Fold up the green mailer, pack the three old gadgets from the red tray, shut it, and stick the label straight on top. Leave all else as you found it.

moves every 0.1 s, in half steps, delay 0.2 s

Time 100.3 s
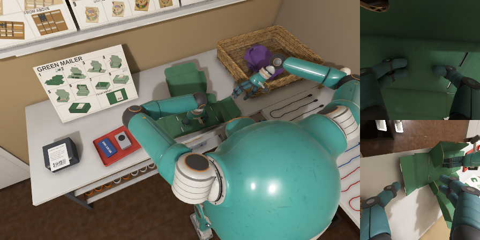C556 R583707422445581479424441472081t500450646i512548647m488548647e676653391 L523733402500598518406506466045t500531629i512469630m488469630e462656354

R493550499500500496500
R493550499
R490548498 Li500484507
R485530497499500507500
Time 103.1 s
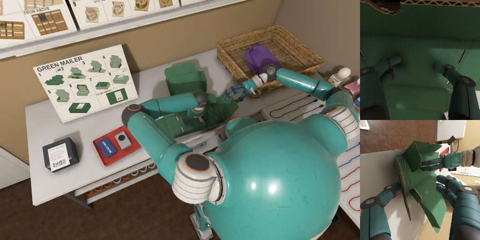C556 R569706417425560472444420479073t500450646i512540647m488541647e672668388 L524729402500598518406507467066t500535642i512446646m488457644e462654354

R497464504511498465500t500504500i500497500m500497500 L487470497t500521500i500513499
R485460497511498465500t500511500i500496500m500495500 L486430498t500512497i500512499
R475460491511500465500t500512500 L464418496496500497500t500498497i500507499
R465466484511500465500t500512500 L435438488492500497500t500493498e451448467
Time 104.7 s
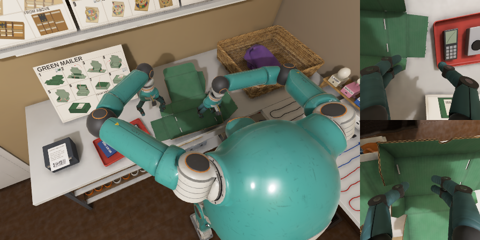C556 R540719403491599511407495464045t500469646i512531647m488531647e619658412 L468706403506599491406502465075t500547646i512454647m488454646e442636337

R502524499500500500500 L473544557493500499500
R502524499 L491568543
R500528500 L502576526499500503500
R500528500 L505548513
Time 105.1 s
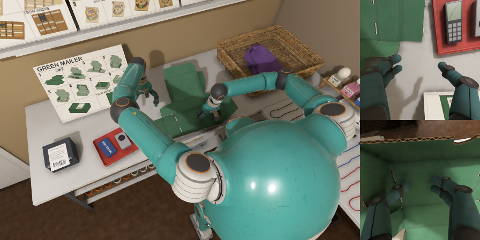C556 R540727403490599511407495464045t500469646i512531647m488531647e619663410 L461715417507598484406501465075t500547646i512454647m488454646e455642352

R502532499
Rt500499501
hold
Rt500499502
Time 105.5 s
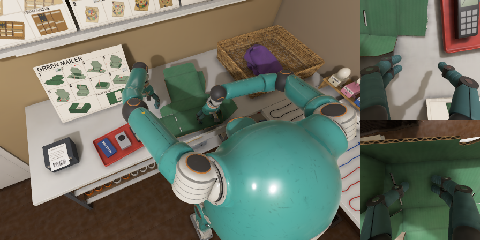C556 R540729403491599512407496464045t500469644i512531646m488531647e618664409 L461723419506598483406500465075t500547646i512454647m488454646e463648357

R502530499
Rt500499503
hold
L498496505
Rt500498503 L497494508
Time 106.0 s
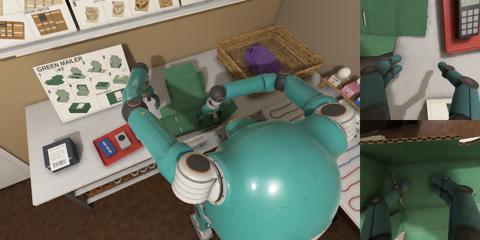C556 R540729403492599512407497464045t500469644i512531646m488531647e618664409 L461723419506598483406500465075t500547646i512454647m488454646e463649357

hold
hold
Ri500500501
hold
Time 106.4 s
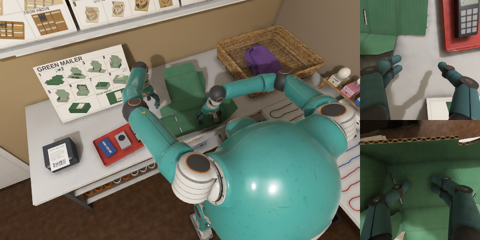C556 R540729403493599512407498465045t500469645i512531646m488531647e618664409 L461722419506598483406500465075t500547646i512454647m488454646e463648357

Rt500497503
Ri500501501 L497502499500504509500
L497506495499508521500
R502524499t500497502 L505510484503506528500
R502516499 L514514470508504528500e462480475
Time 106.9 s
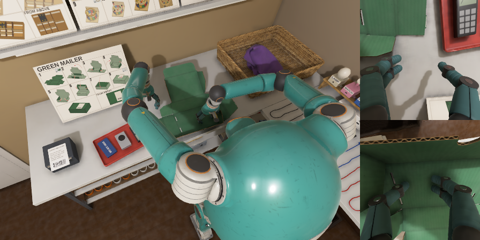C556 R540729403493599513407498465045t500468646i512530647m488531647e617664409 L461723419501599483406495467075t500547646i512454647m488454646e463648357

R502506499 L516512474507502517500
R503498501i500501500 L515506485
R508496503i500500499 L517502498501500502500
R514498506t500498500 L521502505
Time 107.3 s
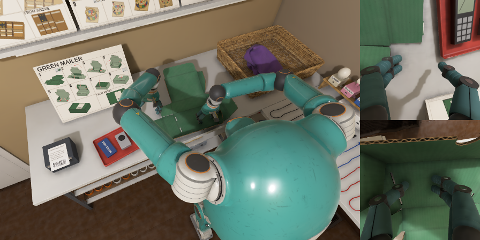C556 R540728403492599512407497464046t500468647i512531648m488531647e618664409 L463725414485598487407481468074t500547646i512455647m488454646e457645353

R519500506t500501499 L524502508
R521502505t500502498 L523502506
R522502507 L522504507
R519504506 L519504506
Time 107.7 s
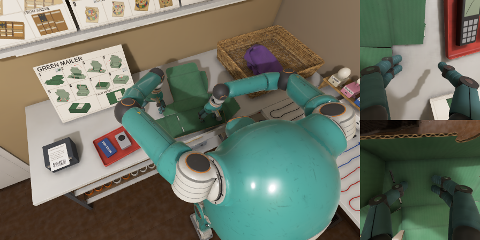C556 R543728404490599511407495464047t500467647i512531647m488531647e622663410 L468725415484598488407481468074t500547646i512455647m488455646e458645354

R513512504 L513504504
R505520502 L505504502
R502524499 L489506501498500492500
R499530498 L479508502496498484500
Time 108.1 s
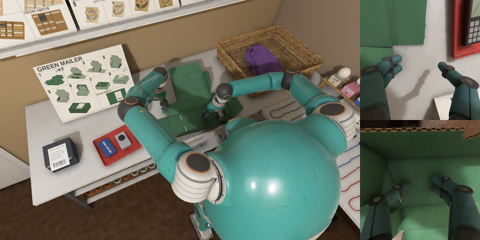C556 R546729406490599511407495464045t500468645i512531647m488531647e626663409 L471725416484598488407481468074t500547646i512455647m488455646e460645355

R499532498 L479508504498498488500
hold
hold
Rt500500502
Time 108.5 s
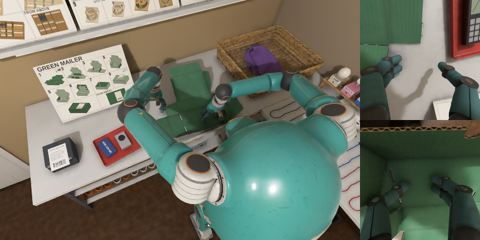C556 R546729406492599512407496464046t500468644i512530646m488531647e625663409 L468726416492599486406488468075t500547646i512455647m488455646e460647354

hold
Ri500500501m500499500
Rt500503501i500497500m500496499
Rt500504500i500496500 L499502503
hold
Ri500497500
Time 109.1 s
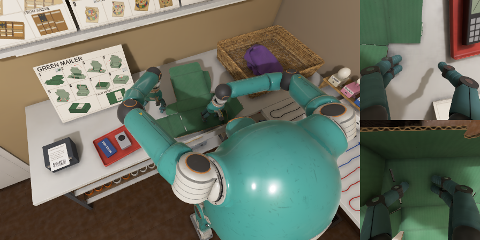C556 R546729406492599512407497464045t500468644i512530646m488529646e624663409 L468726416492599486406488468075t500547646i512455647m488455646e460647354

Rt500503501
hold
L501500511498500496500
L507504530497500490500
L511506546496502484500
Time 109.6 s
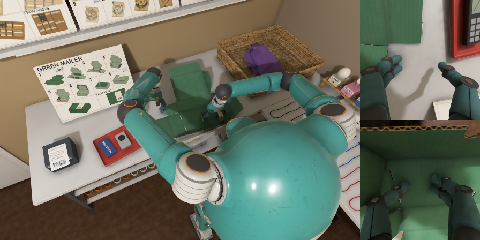C556 R546729406492599512407496464044t500468644i512530646m488527646e625663409 L468726416492599487406488468075t500547646i512455647m488455646e460647354

L512506545496502484500
L510506540496500488500
L508504525498500492500
L512502498500500496500
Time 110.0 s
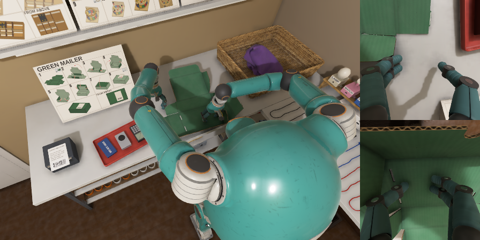C556 R546729406492599512407496465044t500468644i512530646m488527646e625663409 L470727424503599484405497469074t500547646i512455647m488455646e476651364

L512502476
L514504466
L523504457e436490463
L533510442e437492461
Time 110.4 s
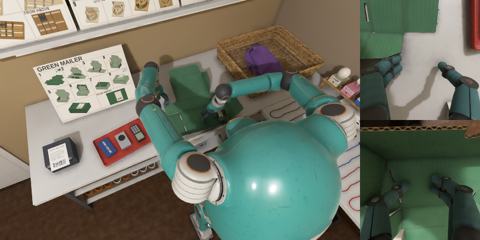C556 R546729406492599512407497464044t500468644i512530646m488527646e625663409 L473727423505599484405500468074t500547646i512456647m488455646e468650360

Rm500501500 L538514442i500493500e451498467
Ri500501501 L537516454i500487500
Rt500504501i500503501 L536516461i500482500
Ri500503501 L538516465i500477500
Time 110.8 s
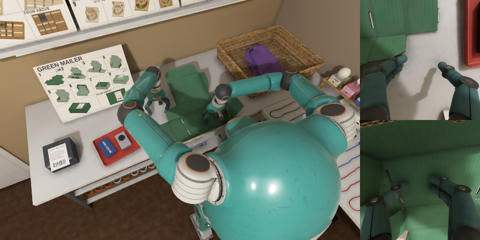C556 R547729406493599512407498464043t500466644i512526645m488527646e625663409 L476725414506599485406501467068t500547646i512468646m488455646e459648353

Rt500507500i500502501m500499500 L551514464i500472500
Rt500510500i500501501m500498500 L569514464i500468499
Rt500513500i500500501m500497500 L581514474i500466498
Rt500514499m500496499 L567502495i500482497
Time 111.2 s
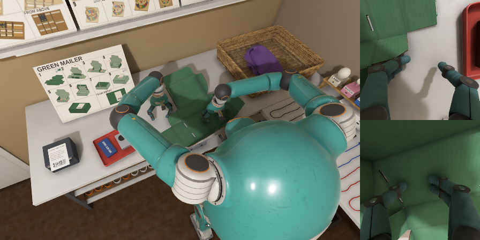C556 R547729406494599512407498464046t500463644i512524645m488528646e624663410 L484726406508598484405502468072t500547646i512461647m488455646e454649349

Rt500512499m500498499 L556500507i500491498
Rt500511500 L547502512i500494499
Rt500508501i500502501m500502501 L541502517i500496499e528498524
Rt500506501i500503501m500503501e509508495 L534502523i500497499
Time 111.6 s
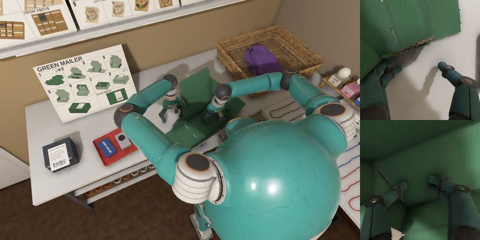C556 R547729406493599512407498464042t500466644i512524645m488524645e624663410 L496727405506599484405500468080t500547646i512445646m488455646e457650352

Rt500505501i500504501m500504501 L525502530i500497500
Rt500504501 L513500534i500498500
Rt500503501i500505501m500503500 L502478504504502503500i500501500
L498448465508500503500i500507501
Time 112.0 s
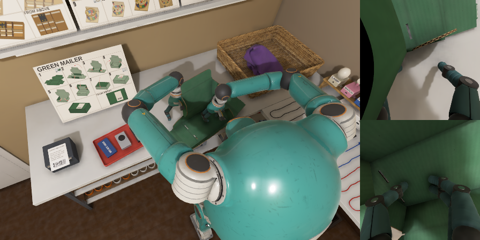C556 R547729406493599512407498464042t500466644i512525645m488527646e624662410 L502727409506598483405500468079t500546646i512446646m488455646e464650357

L489428447509500504500i500508501
Rt500504501i500502501m500499500 L482422444508502503500i500507500
Rt500505501i500499501m500498500 L478430439508502503500i500504500
L475448430508502503500
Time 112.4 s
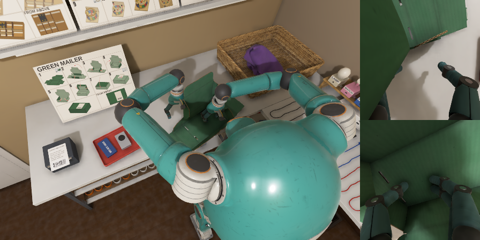C556 R546729405493599512407497464044t500467644i512527645m488529646e624663410 L501717405504599489405500468076t500546646i512452647m488455646e456644352

Ri500499501 L471474418507502501500e443466433
Rt500503501i500500501 L471498409504502500500i500499500
Rt500502501m500501500 L473510408505500502500
Rt500501501i500501500m500502500 L475514412505500502500i500498500
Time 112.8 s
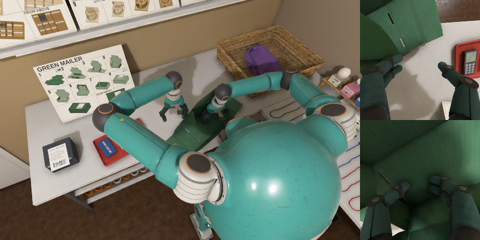C556 R546729405492599511407497464042t500469644i512528646m488528646e624663410 L496705389502600496405500469073t500547646i512457647m488455646e444635339

L482526413
Rt500500502i500502501 L488538416
L495530446
Rt500501501i500501501 L497514481
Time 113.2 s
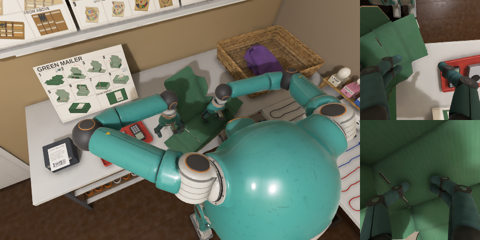C556 R546729405492599511407497464043t500469644i512528645m488529646e624663410 L492709369500600501405500469074t500547646i512455647m488455646e435633323

Rt500501501
hold
hold
hold
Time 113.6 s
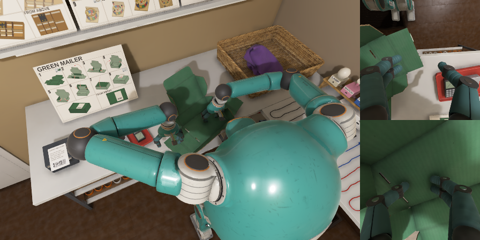C556 R546729405492599512407497464043t500469644i512528646m488529646e624663410 L491712361500600500405500469075t500547646i512455647m488455646e433635318

Rm500499500
Rt500502501 L497504504
hold
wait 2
Rt500501501 L502524504
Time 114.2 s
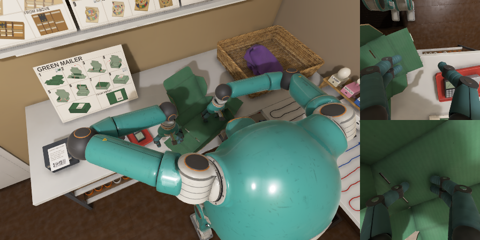C556 R546729405492599511407497464043t500469644i512528646m488529646e625663410 L491713361500600500405500469075t500547646i512455647m488455646e433635318

L505546504
Rm500501501 L505552504
L503550505
Ri500501501 L506544515504500503500
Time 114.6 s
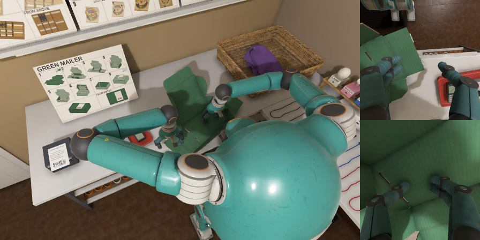C556 R546729405492599511407496464043t500469643i512528645m488528646e625663410 L492719362500600500405500469075t500547646i512455647m488455646e434638320

Rm500499500 L508536528508500503500
L501520538510500502500
L494508541508500503500
L491502543508500503500
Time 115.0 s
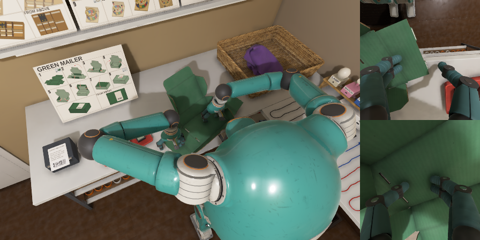C556 R546729405492599511407496464043t500469643i512528645m488529647e625663410 L493727365499600504405500469075t500547646i512455647m488455646e435645323

L492502545510500502500e506496515
Rt500501502 L495502552513500504500e509498518
Rm500501500 L501502558514500506500
L512502562
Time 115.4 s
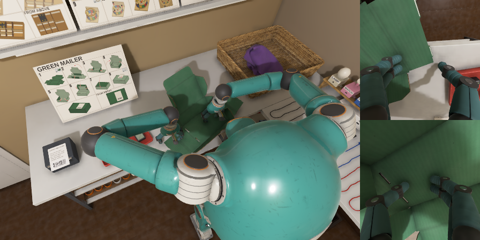C556 R546729405492599511407496464043t500469643i512528645m488529647e625663410 L491728376496599512405500469075t500547646i512455647m488455646e437645327

Ri500502501 L523504558503500501500
Rt500500502 L537500553
L545500544
L544504529
